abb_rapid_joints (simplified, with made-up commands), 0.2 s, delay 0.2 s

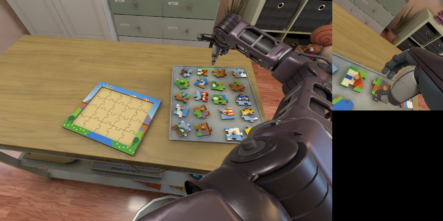R joints 29 75 -25 89 47 -76 61, 465 -531 98, -1 3 -100, 59 -80 -3, 29, tips 12 18 104, 20 61 105, 5 60 105, -8 34 56, -18 33 50. Torso joints 623. Base. Head -34 55. Camera 110 -45 534, 47 -32 -82, -57 -82 0
MoveAbsJ [28.9,75.3,-25.0,88.7,46.6,-75.6,61.4], v10, fine, tool0;
g_MoveTo 29.4;
Set_thumb [12.3,18.4,104.3];
Set_index [20.1,60.6,105.1];
Set_middle [5.2,60.4,105.3];
Set_ring [-8.4,33.6,55.7];
Set_little [-18.0,32.6,49.9];
Set_torso [623.2];
Set_base [0.0,0.0,0.0];
Set_head [-34.5,54.9];

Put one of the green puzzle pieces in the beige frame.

MoveAbsJ [35.2,65.2,-30.8,80.5,37.5,-73.1,60.1], v300, fine, tool0;
g_MoveTo 29.9;
Set_thumb [12.1,17.8,104.7];
Set_index [19.6,60.6,105.9];
Set_middle [5.2,60.6,105.4];
Set_ring [-8.5,33.6,55.9];
Set_little [-17.7,32.7,49.8];
Set_base [-0.1,0.0,0.0];
